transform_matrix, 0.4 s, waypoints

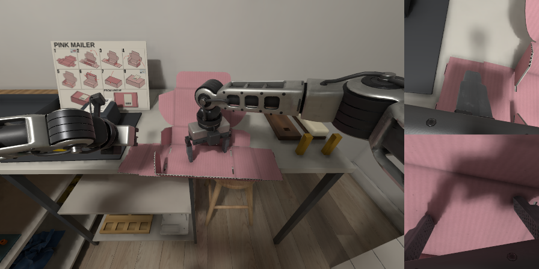R 490 -22 795, 1 0 -100, 34 -94 0, 110. L 492 211 854, 68 -8 -73, -6 -100 5, 0. Base. Head 0 40. Camera 124 -1 1179, 77 -1 -64, -1 -100 0
right matrix: 0.940 0.341 0.006 0.490 0.341 -0.940 0.002 -0.022 0.006 0.000 -1.000 0.795; gripper: 0.110
left matrix: 0.729 -0.065 0.681 0.492 -0.016 -0.997 -0.078 0.211 0.684 0.046 -0.728 0.854; gripper: 0.000
base: 0.000 0.000 0.000
head: -0.007 0.695

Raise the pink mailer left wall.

right matrix: 0.939 0.343 -0.002 0.489 0.343 -0.939 0.002 -0.023 -0.001 -0.002 -1.000 0.786
left matrix: 0.720 -0.064 0.691 0.559 -0.025 -0.997 -0.066 0.205 0.694 0.030 -0.719 0.813
